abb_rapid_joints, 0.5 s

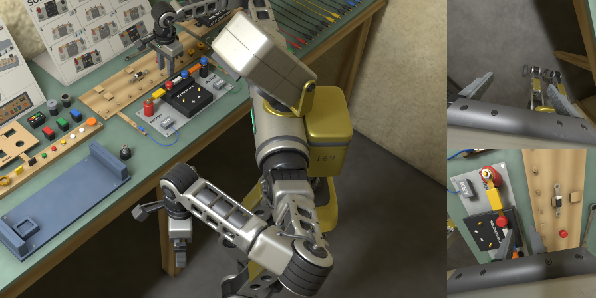R joints 43 90 -43 116 -90 90 -19, 340 -412 958, 0 1 -100, 70 -71 0, 30. L joints 1 115 23 126 -56 93 -138, 293 312 1115, 0 0 -100, 0 -100 0, 110. Torso joints 412. Base. Camera 277 1031 2279, -6 -64 -76, -100 5 4
T_ROB_R: MoveAbsJ [42.8,89.9,-42.5,115.5,-89.8,90.0,-19.1], vmax, fine, tool0;
T_ROB_R: g_MoveTo 29.8;
T_ROB_L: MoveAbsJ [0.8,114.6,22.8,125.7,-56.4,93.1,-138.5], vmax, fine, tool0;
T_ROB_L: g_MoveTo 110.0;
Set_torso [412.1];
Set_base [0.0,0.0,0.0];

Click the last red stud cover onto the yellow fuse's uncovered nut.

T_ROB_R: MoveAbsJ [39.0,89.0,-45.0,93.4,-91.0,83.7,-40.6], vmax, fine, tool0;
